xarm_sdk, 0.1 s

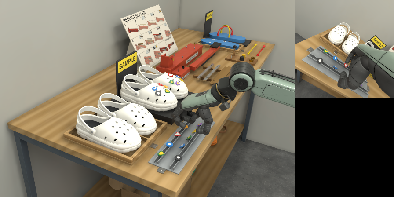R 488 153 45, 4 0 -100, 99 13 4, 21, tips 22 28 129, 23 84 130, 8 53 89, -13 48 80. Base. Camera 76 963 644, 52 -71 -47, -80 -60 2
arm.set_servo_cartesian([487.5, 153.1, 45.3, 177.5, 0.3, 97.7])
arm.set_gripper_position(157)
arm.move_thumb(22.0, 28.0, 128.6)
arm.move_index(22.8, 84.1, 130.0)
arm.move_middle(7.8, 52.7, 89.5)
arm.move_ring(-13.2, 48.4, 79.8)
base.move(0.0, 0.0, 0.0)

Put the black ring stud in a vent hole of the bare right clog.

arm.set_servo_cartesian([478.0, 193.4, 35.6, 177.7, 0.0, 97.5])
arm.set_gripper_position(156)
arm.move_thumb(22.0, 27.9, 128.6)
arm.move_index(22.8, 84.2, 130.0)
arm.move_middle(7.8, 52.7, 88.9)
arm.move_ring(-13.2, 48.4, 79.9)
base.move(-0.1, 0.0, 0.0)
